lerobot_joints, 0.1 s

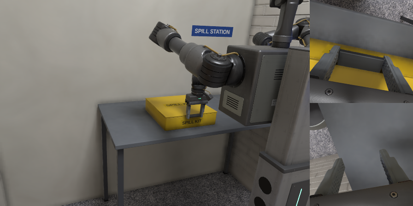R joints 122 36 -117 127 -70 16 86, 433 -250 992, 0 0 -100, 100 4 0, 60. L joints 108 16 -121 136 -61 -8 27, 366 149 882, 4 0 -100, -4 100 0, 70. Torso joints 702. Base. Camera -639 727 1340, 89 -31 -33, -31 -95 4
{"right_j1.pos": 121.8, "right_j2.pos": 36.4, "right_j3.pos": -116.7, "right_j4.pos": 127.2, "right_j5.pos": -69.5, "right_j6.pos": 15.9, "right_j7.pos": 85.6, "right_grip.pos": 54, "left_j1.pos": 107.8, "left_j2.pos": 15.5, "left_j3.pos": -120.7, "left_j4.pos": 136.3, "left_j5.pos": -60.8, "left_j6.pos": -7.8, "left_j7.pos": 27.0, "left_grip.pos": 64, "t1.pos": 702.3, "forward.pos": 0.0, "left.pos": 0.0, "turn_left.pos": 0.0}

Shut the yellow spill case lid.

{"right_j1.pos": 121.8, "right_j2.pos": 36.3, "right_j3.pos": -116.6, "right_j4.pos": 127.1, "right_j5.pos": -69.6, "right_j6.pos": 16.0, "right_j7.pos": 85.7, "right_grip.pos": 54, "left_j1.pos": 107.1, "left_j2.pos": 15.9, "left_j3.pos": -121.2, "left_j4.pos": 135.9, "left_j5.pos": -60.7, "left_j6.pos": -8.1, "left_j7.pos": 25.8, "left_grip.pos": 61, "t1.pos": 702.0, "forward.pos": 0.0, "left.pos": 0.0, "turn_left.pos": 0.0}
